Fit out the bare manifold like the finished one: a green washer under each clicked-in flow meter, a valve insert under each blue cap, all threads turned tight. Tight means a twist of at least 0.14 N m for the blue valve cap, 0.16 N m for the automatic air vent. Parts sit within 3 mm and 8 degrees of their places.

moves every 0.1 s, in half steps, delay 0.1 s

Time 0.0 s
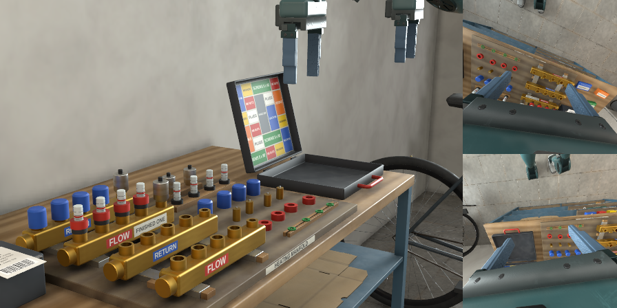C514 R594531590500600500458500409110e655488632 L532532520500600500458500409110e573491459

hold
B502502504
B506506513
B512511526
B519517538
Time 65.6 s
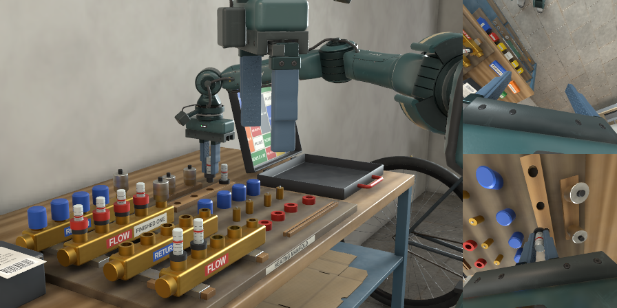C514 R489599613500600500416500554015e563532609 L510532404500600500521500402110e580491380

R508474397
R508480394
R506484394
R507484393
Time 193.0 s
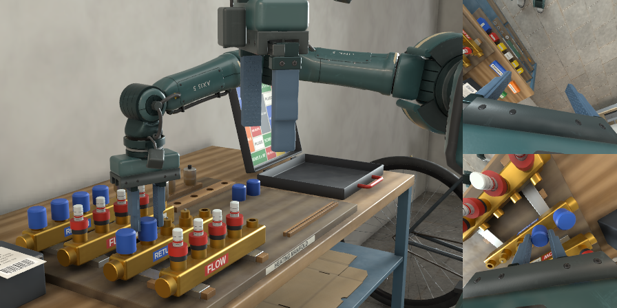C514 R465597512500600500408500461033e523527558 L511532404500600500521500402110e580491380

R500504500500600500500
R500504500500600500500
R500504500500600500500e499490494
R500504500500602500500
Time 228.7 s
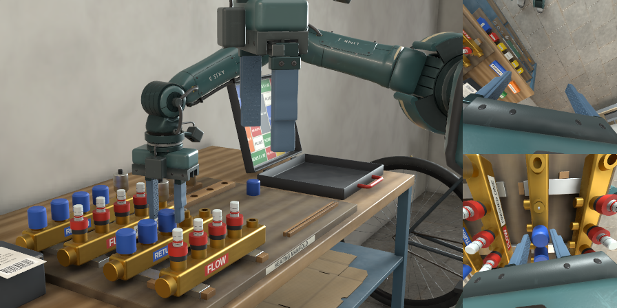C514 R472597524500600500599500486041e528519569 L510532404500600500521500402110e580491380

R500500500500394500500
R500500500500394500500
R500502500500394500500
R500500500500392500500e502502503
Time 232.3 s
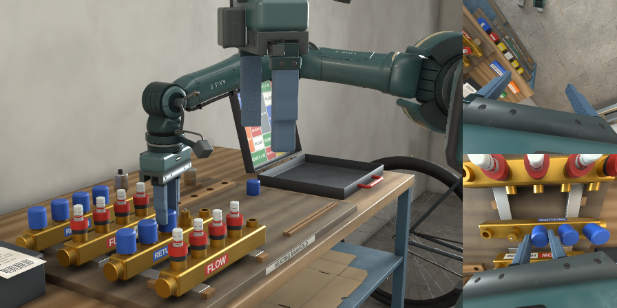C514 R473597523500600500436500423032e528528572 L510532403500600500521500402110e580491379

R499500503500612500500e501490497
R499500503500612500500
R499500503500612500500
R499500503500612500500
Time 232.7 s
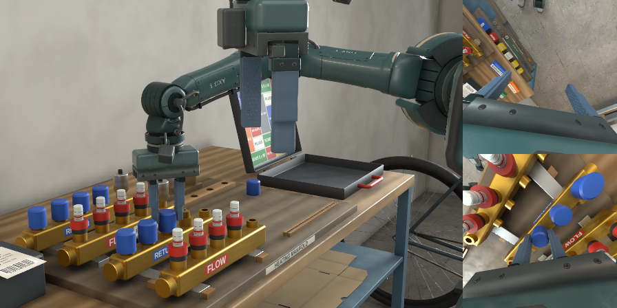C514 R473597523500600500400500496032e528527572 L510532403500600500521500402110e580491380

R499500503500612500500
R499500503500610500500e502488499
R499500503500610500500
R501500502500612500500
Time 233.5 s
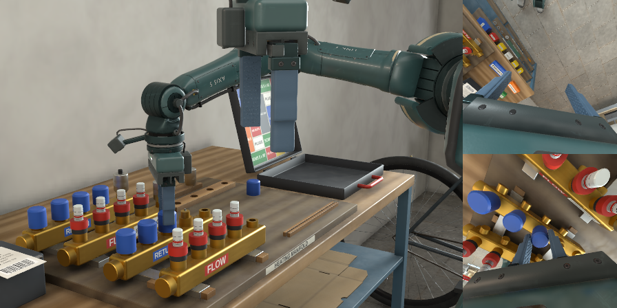C514 R472597523500600500494500600032e528523571 L510532404500600500521500402110e580491380

R501500502500610500500
R501500502500610500500
R501500502500610500500
R501500502500610500500e501484495
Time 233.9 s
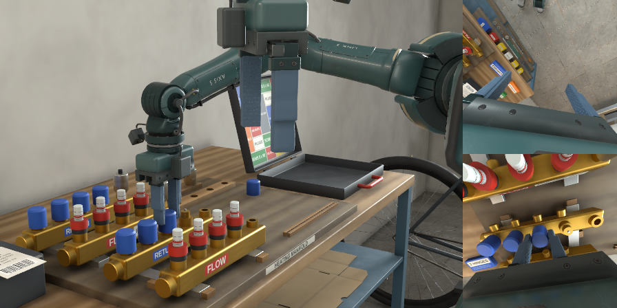C514 R472597523500600500577500564032e528522570 L510532404500600500521500402110e580491380

R500500500500610500500
R500500500500608500500
R500500500500612500500
R500500500500608500500
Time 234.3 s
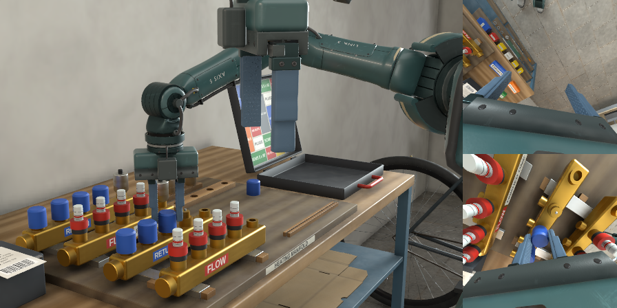C514 R473598523500600500599500486032e528519569 L510532404500600500521500402110e580491380

R500500500500584500500
R500500500500558500500
R500500500500530500500
hold
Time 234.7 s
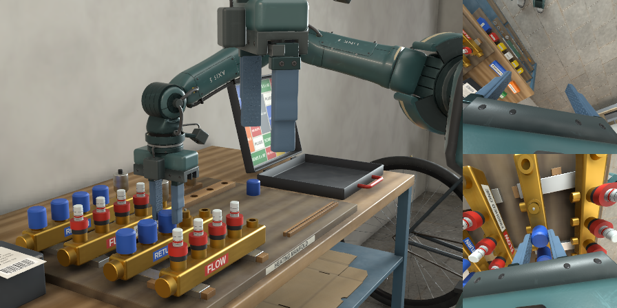C514 R473598523500600500582500443032e528518568 L510532404500600500521500402110e580491380

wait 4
R499500498
hold
hold
R499500498500498500510
R499500498500490500508
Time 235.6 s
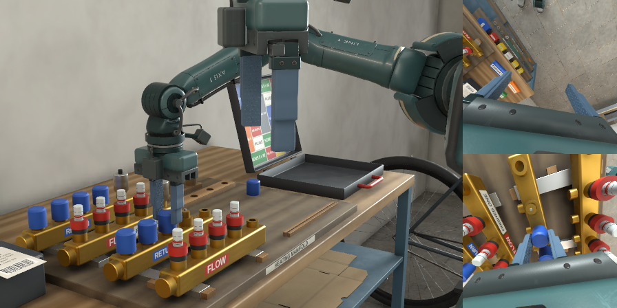C514 R473598523500600500582500443033e528518568 L510532404500600500521500402110e580491380

R499500498500466500500
R500500500500440500500
R499500503500416500500
R499500503500400500500e500506504
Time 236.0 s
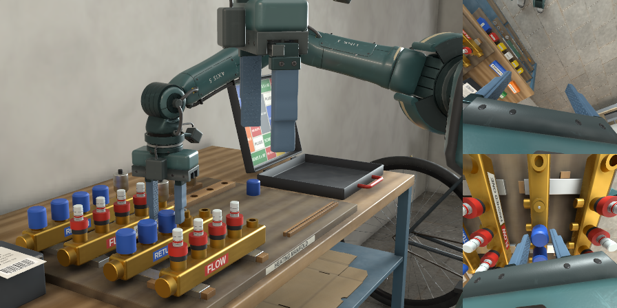C514 R472597523500600500598500482040e528520569 L510532404500600500521500402110e580491380

R500500500500394500500
R500500500500392500500
R500500500500392500500
R500500500500392500500
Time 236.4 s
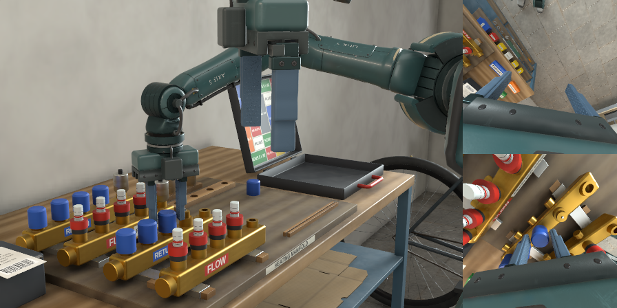C514 R472597523500600500581500559040e528522570 L510532404500600500521500402110e580491380

R500500500500392500500
R500500500500390500500e502502503
R500500500500390500500
R500500500500390500500
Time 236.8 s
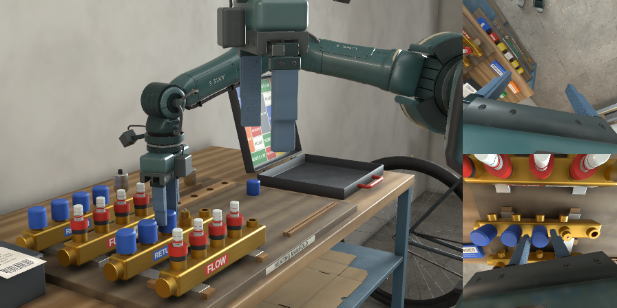C514 R472597523500600500512500599040e528523571 L510532404500600500521500402110e580491380

R500500500500390500500
R500500500500392500500
R500502500500392500500
R500500500500390500500e501502502
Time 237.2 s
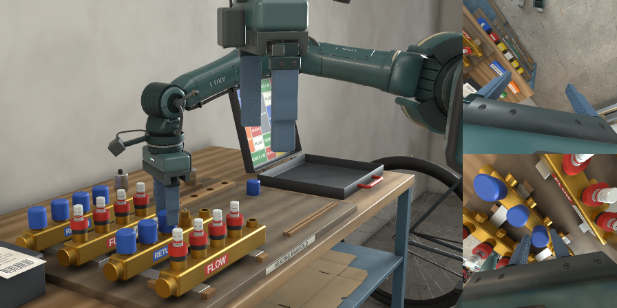C514 R472597523500600500436500576040e528526571 L510532404500600500521500402110e580491380

R501500502500390500500
R500500500500390500500
R500500500500390500500
R500500500500392500500
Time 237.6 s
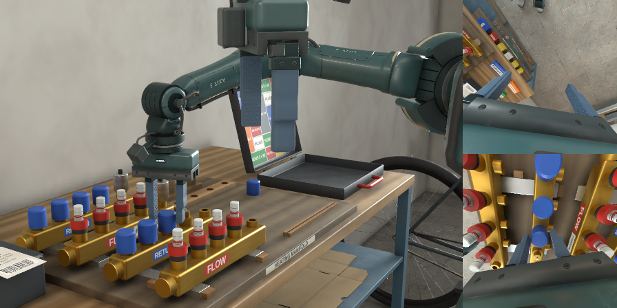C514 R472597523500600500400500494040e528527572 L510532404500600500521500402110e580491380

R500500500500390500500
R500500500500390500500e500498500
R500500500502392499500
R499500498500392500500
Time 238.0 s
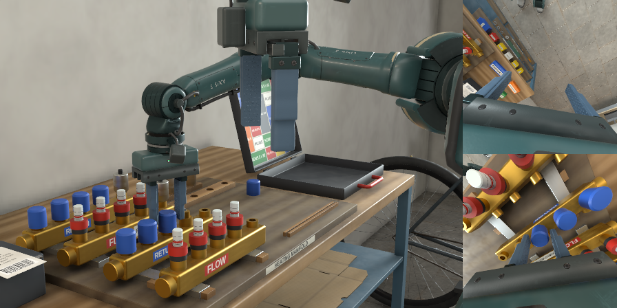C514 R472597523500600500437500422040e528527572 L510532404500600500521500402110e580491380

R500502500500392500500
R501500502500392500500
R500500500502390499500
R500500500502394499500
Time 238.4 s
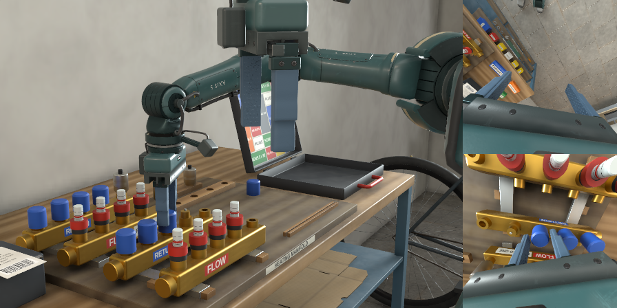C514 R472597523500600500504500400040e528529573 L510532404500600500521500402110e580491380

R500500500500416500500
R500500500500442500485e499496498
R500500500500468500500
R500498500500492500500
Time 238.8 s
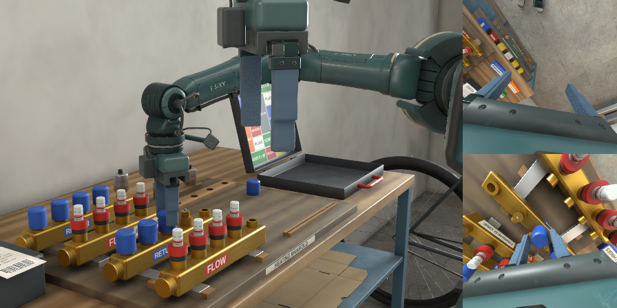C514 R472597523500600500548500413033e528529573 L510532404500600500521500402110e580491380

R501500502500526500500
R500500500500558500500
R500500500500586500492
R500500500500604500500
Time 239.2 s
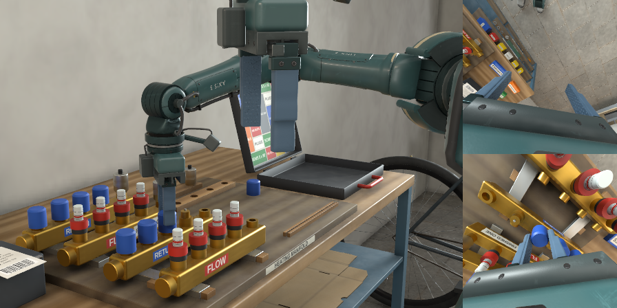C514 R472597523500600500502500400032e528529572 L510532404500600500521500402110e580491380

R500500500500608500500
R500500500500608500500e502490499
R500500500498610501500
R500500500500610500500
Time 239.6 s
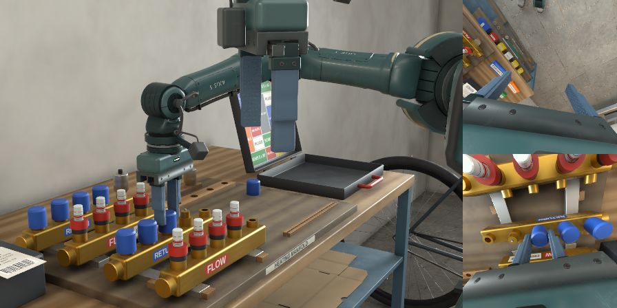C514 R472597523500600500435500424032e528528572 L510532403500600500521500402110e580491380

R500500500500608500500
R500500500501610502500
R500500500501610502500e503490501
R500500500500610500500
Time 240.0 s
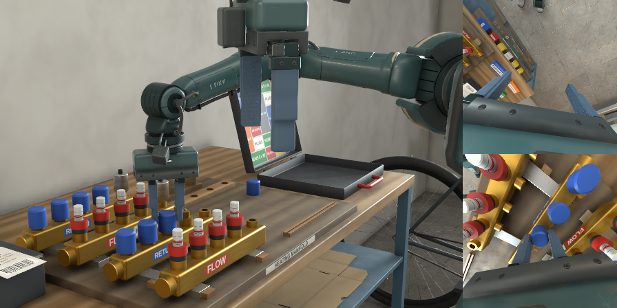C514 R473598523500600500400500497032e528527572 L510532404500600500521500402110e580491380

R500500500500608500500
R500500500501610502500
R500500500501608502500e501488497
R500500500501610502500
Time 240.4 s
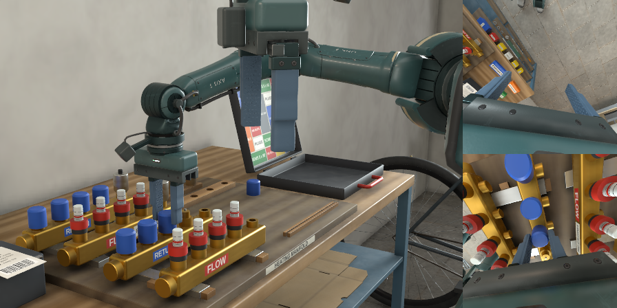C514 R473598523500600500430500571032e528525571 L510532404500600500521500402110e580491380

R498500501501610502500
R498500501501610502500
R498500501501610502500e500488496
R498500501501610502500
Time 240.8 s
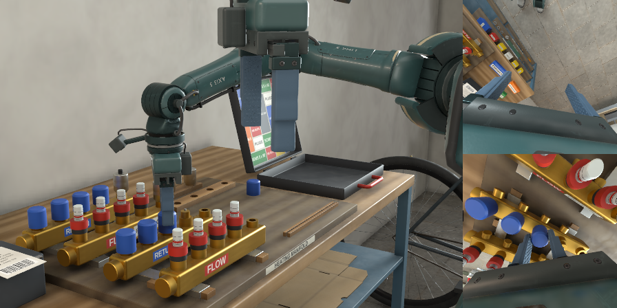C514 R473598523500600499505500600032e528524571 L510532404500600500521500402110e580491380

R498500501501610502500
R498500501500610500500
R498500501500610500500
R498500501502610499500e499486491
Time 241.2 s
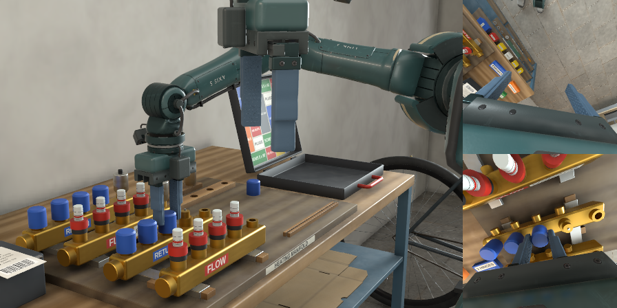C514 R473598523500600499577500564032e528522570 L511532404500600500521500402110e580491380

R498500501500610500500
R498500501500610500500
R498500501502610499500
R498500501500606500500
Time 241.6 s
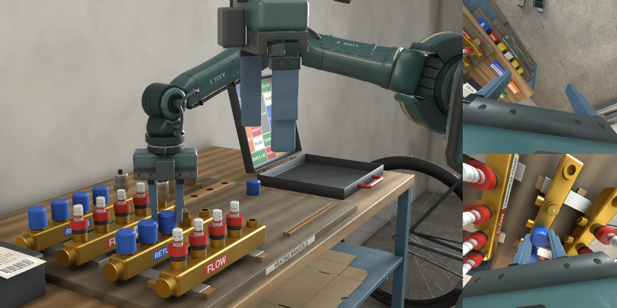C514 R473598523500600500597500477032e528520569 L511532404500600500521500402110e580491380

R500500500500584500500
R500500500500560500500e500488493
R500500500500532500500
hold
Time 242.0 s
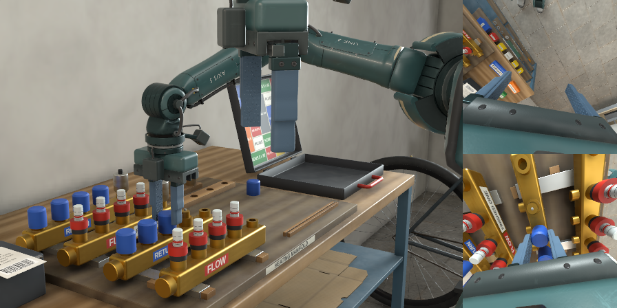C514 R473598523500600500582500442032e528518568 L510532403500600500521500402110e580491380

hold
R500500500500496500510
R500500500500490500508
R500500500500470500500
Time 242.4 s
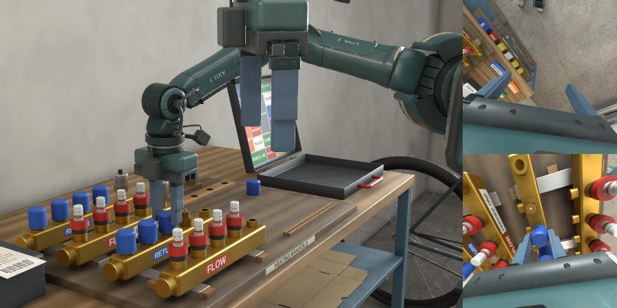C514 R473598523500600500584500445041e528518568 L510532404500600500521500402110e580491380

R500500500500444500500
R500500500500422500500
R500500500500406500500
R500500500500400500500
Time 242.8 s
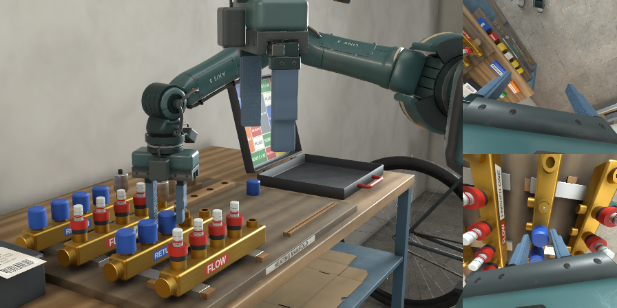C514 R472598523500600500600500497040e528520569 L510532404500600500521500402110e580491380

R500500500502400499500
R501502502502400499500
R500500500500400500500
R500500500500400500500e501500502
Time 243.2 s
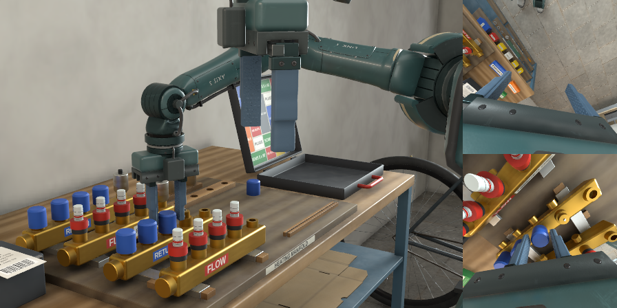C514 R472598523500600500575500566040e528523570 L510532404500600500521500402110e580491380

R500500500500398500500
R499500498500398500500
R500502500500400500500
R500500500500400500500
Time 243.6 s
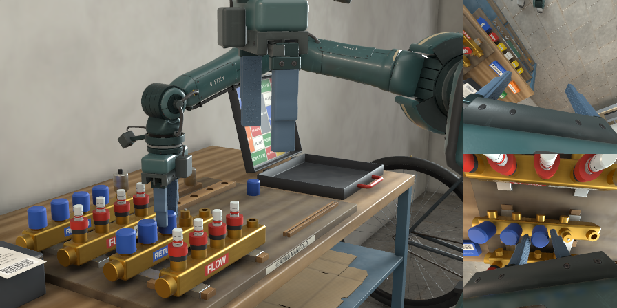C514 R472598523500600500508500600040e528524571 L510532404500600500521500402110e580491380

R501500502500400500500
R500500500500398500500
R500500500500404500500
R500500500500422500500e499498498
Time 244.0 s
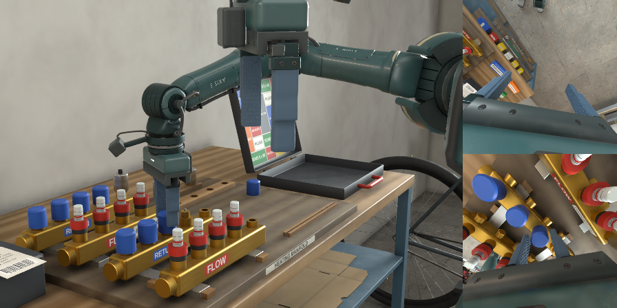C514 R472598523500600500438500579040e528526572 L510532404500600500521500402110e580491380

R500500500500446500485
R499500498500470500500
R500500500500492500500
R500500500500522500500
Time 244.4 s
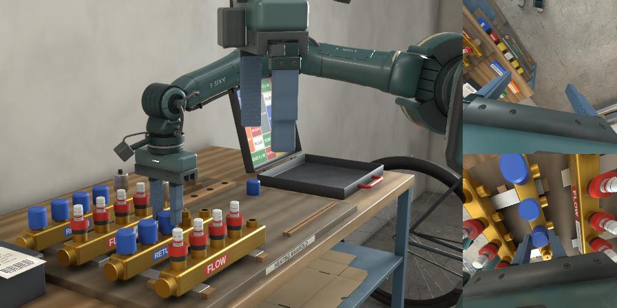C514 R472598523500600500421500562033e528525571 L510532404500600500521500402110e580491380

R500500500500552500500
R500500500500574500492
R500500500500588500500
R500500500500594500500
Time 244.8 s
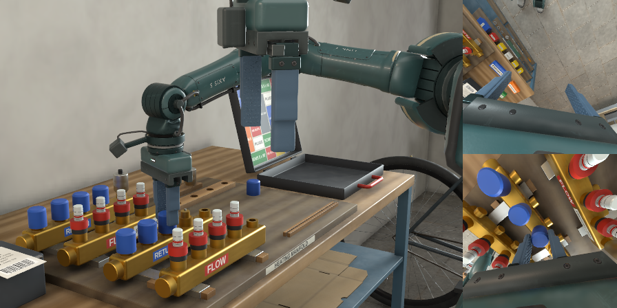C514 R472598523500600500468500595032e528525571 L510532404500600500521500402110e580491380

R500500500500596500500
R500500500500596500500e500490496
R500500500500596500500
R500500500500596500500
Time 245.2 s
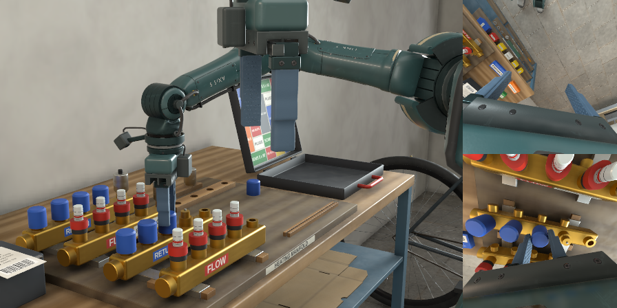C514 R472598523500600500539500592032e527523570 L510532404500600500521500402110e580491380

R500500500500596500500
R500500500500596500500
R499500498500596500500e502488496
R499500498500596500500
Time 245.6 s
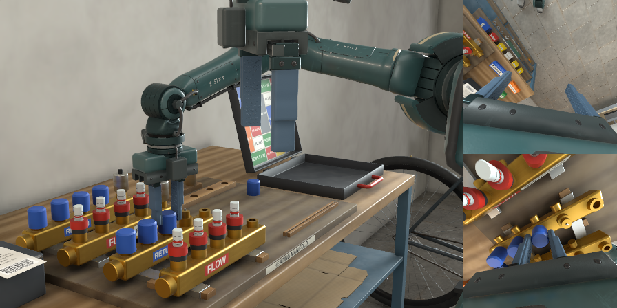C514 R473598523500600500590499543032e527522570 L510532404500600500521500402110e580491380

R499500498500594500500
R499500498498574501500
R499500498501552502500
R499500498501528502500
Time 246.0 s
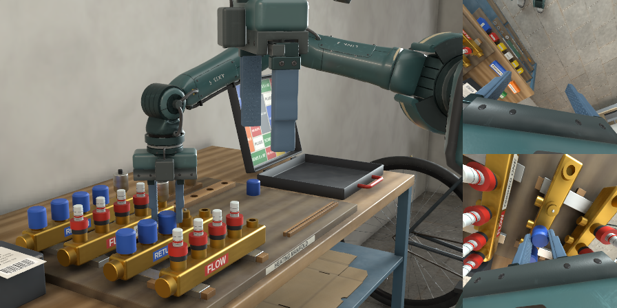C514 R473598523500600501600500496033e527520569 L510532404500600500521500402110e580491380

hold
R498500501498504501500
hold
R498500501500502500510
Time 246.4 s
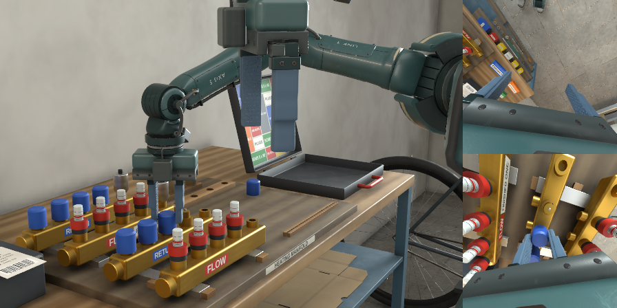C514 R473598523500600500600500495032e528520569 L510532404500600500521500402110e580491380

R498500501500502500508
R500500500
hold
hold
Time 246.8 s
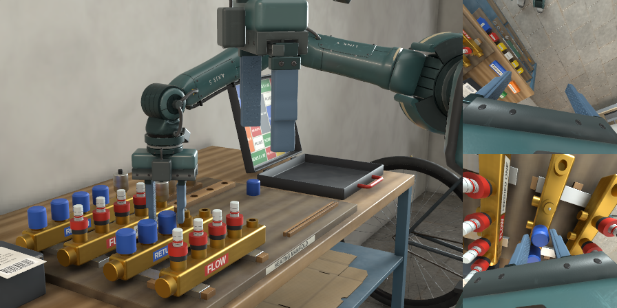C514 R472598523500600500600500494040e527520569 L510532404500600500521500402110e580491380

hold
R501478502
R502458508500494500509
R510454524500478500500
R521462546500462500500
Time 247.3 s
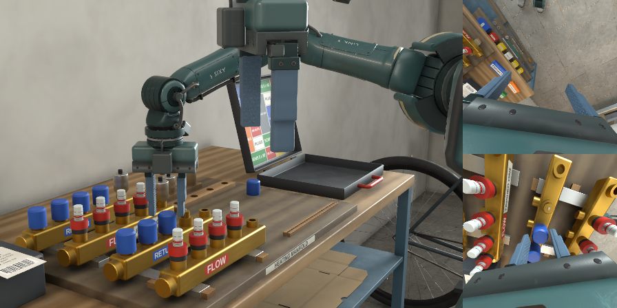C514 R473592525500600500600500498045e530518572 L510532403500600500521500402110e580491380

R529474571500446500500e539488565
R538484589500434500500e548498576
R542494596500430500500e555510579
R541502599502428499500e559516574
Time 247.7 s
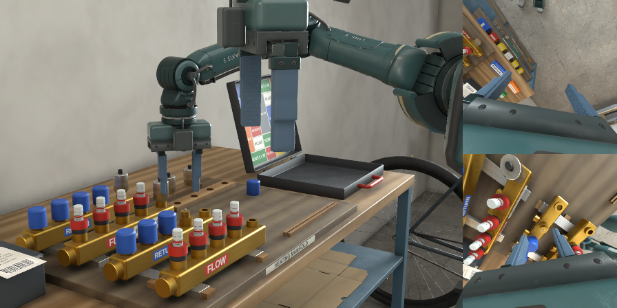C514 R481587544499600500589501546049e540517588 L510532404500600500521500402110e580491380

R541508599502426499500
R541510594501428497500
R541512594501428497500e564542559
R541514599500428500500
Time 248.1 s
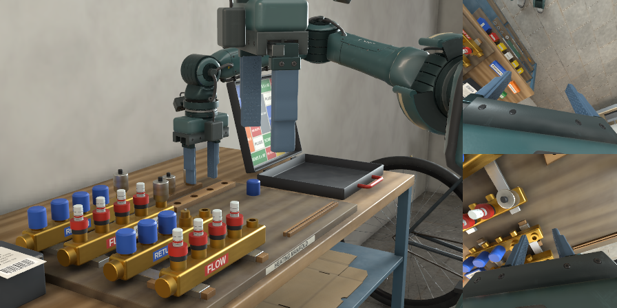C514 R490589565500600500552500585049e554524603 L510532404500600500521500402110e580491380

R541516599500428500500
R540516597500426500500
R542518596502426499500
R539520595502428499500
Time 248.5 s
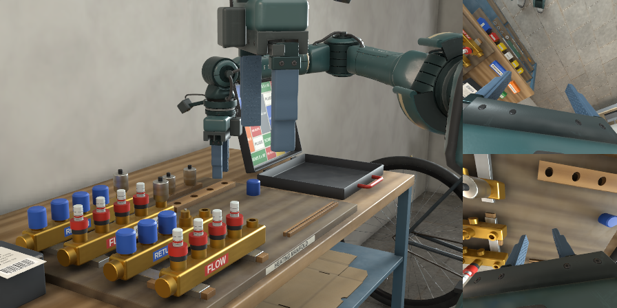C514 R498592584500600500507500600049e570532612 L510532404500600500521500402110e580491380

R539520595500428500500
R541522594500428500500
R541522594500428500500
R539522591500428500500
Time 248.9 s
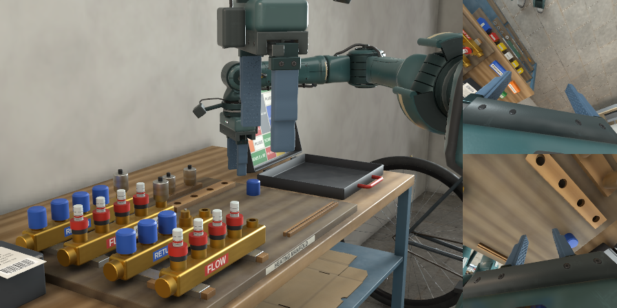C514 R507596605500600500454500589049e583539616 L510532404500600500521500402110e580491380

R536524583502432499500e540524504
R528520569502442499500
R518516545500462500500
R510512524500480500500
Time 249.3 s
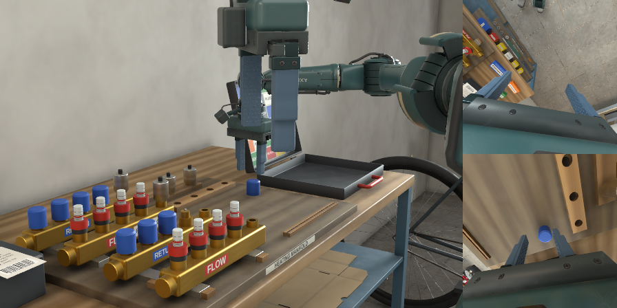C514 R514601622500600500418500557049e589543617 L510532404500600500521500402110e580491380

R503508510
R501506502
hold
hold
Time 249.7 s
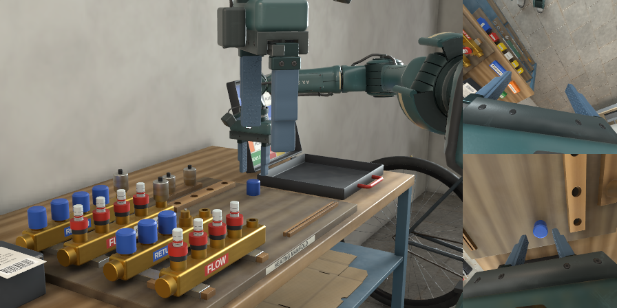C514 R515603623500600500416500555049e589543617 L510532404500600500521500402110e580491380

hold
R498514501
R499526503500500500492
R499534503
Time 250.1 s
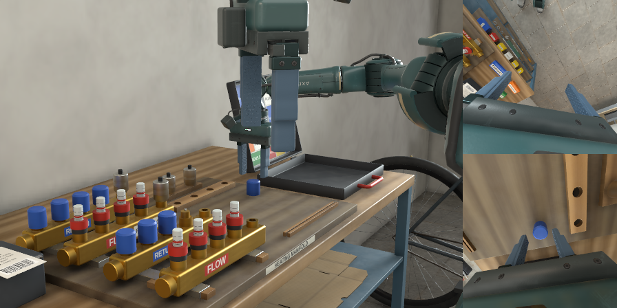C514 R515607624500600500416500555041e589542617 L510532404500600500521500402110e580491380

R498536501
R500526500
R500510500
hold
